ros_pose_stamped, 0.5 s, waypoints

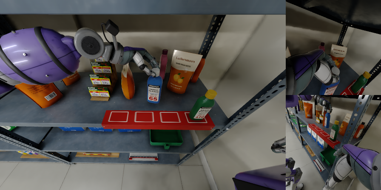R 151 -455 65, -13 32 -94, 93 36 0, 96, tips 15 -12 123, 21 106 124, 4 106 125, -13 107 122. L 484 -99 200, -35 -68 -64, -88 47 -3, 23, tips 16 -27 124, 23 -65 126, 6 -65 125, -10 -43 56. Base. Head -8 44. Camera 169 -11 389, 71 -10 -70, -14 -99 0
right_pose: {position: {x: 0.1506, y: -0.4554, z: 0.0651}, orientation: {x: -0.557, y: -0.812, z: -0.097, w: 0.144}}
right_gripper: {position: 0.0960}
right_thumb: {thumb_x: 0.0150, thumb_y: -0.0121, thumb_z: 0.1231}
right_index: {index_x: 0.0211, index_y: 0.1057, index_z: 0.1242}
right_middle: {middle_x: 0.0039, middle_y: 0.1063, middle_z: 0.1253}
right_ring: {ring_x: -0.0125, ring_y: 0.1067, ring_z: 0.1216}
left_pose: {position: {x: 0.4841, y: -0.0992, z: 0.1995}, orientation: {x: 0.459, y: -0.781, z: 0.228, w: 0.356}}
left_gripper: {position: 0.0231}
left_thumb: {thumb_x: 0.0161, thumb_y: -0.0271, thumb_z: 0.1242}
left_index: {index_x: 0.0235, index_y: -0.0653, index_z: 0.1256}
left_middle: {middle_x: 0.0058, middle_y: -0.0651, middle_z: 0.1250}
left_ring: {ring_x: -0.0102, ring_y: -0.0431, ring_z: 0.0560}
base: {forward: 0.0000, left: 0.0000, turn_left: 0.000}
head: {pan: -0.137, tilt: 0.773}

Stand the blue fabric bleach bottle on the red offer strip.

right_pose: {position: {x: 0.1502, y: -0.4555, z: 0.0655}, orientation: {x: -0.557, y: -0.812, z: -0.097, w: 0.144}}
right_thumb: {thumb_x: 0.0149, thumb_y: -0.0120, thumb_z: 0.1231}
right_ring: {ring_x: -0.0126, ring_y: 0.1067, ring_z: 0.1216}
left_pose: {position: {x: 0.4378, y: -0.0219, z: 0.1803}, orientation: {x: 0.491, y: -0.763, z: 0.232, w: 0.350}}
left_gripper: {position: 0.0086}
left_thumb: {thumb_x: 0.0181, thumb_y: -0.0501, thumb_z: 0.1172}
left_index: {index_x: 0.0218, index_y: -0.0530, index_z: 0.1218}
left_middle: {middle_x: 0.0054, middle_y: -0.0544, middle_z: 0.1208}
left_ring: {ring_x: -0.0102, ring_y: -0.0432, ring_z: 0.0560}
